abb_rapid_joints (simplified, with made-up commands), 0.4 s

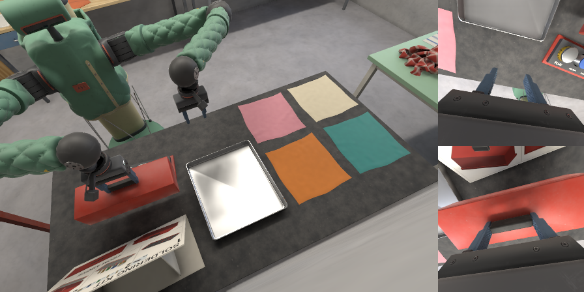R joints 111 26 -96 85 108 -94 73, 843 -36 207, 0 0 -100, -25 -97 0, 80. L joints 114 53 -97 103 106 -98 38, 749 300 204, 0 0 -100, -22 -98 0, 57. Torso joints 450. Base. Camera 1252 117 805, -48 25 -84, 57 82 -8
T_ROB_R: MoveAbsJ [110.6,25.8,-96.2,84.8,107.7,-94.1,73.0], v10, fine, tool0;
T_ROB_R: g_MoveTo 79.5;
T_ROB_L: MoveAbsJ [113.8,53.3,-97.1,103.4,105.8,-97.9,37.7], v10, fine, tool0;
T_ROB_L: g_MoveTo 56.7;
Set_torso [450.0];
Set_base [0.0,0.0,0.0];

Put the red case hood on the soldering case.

T_ROB_R: MoveAbsJ [112.3,28.2,-96.0,94.0,109.2,-93.1,82.4], v200, fine, tool0;
T_ROB_R: g_MoveTo 69.5;
T_ROB_L: MoveAbsJ [113.7,53.3,-97.1,103.4,105.8,-97.9,37.6], v10, fine, tool0;
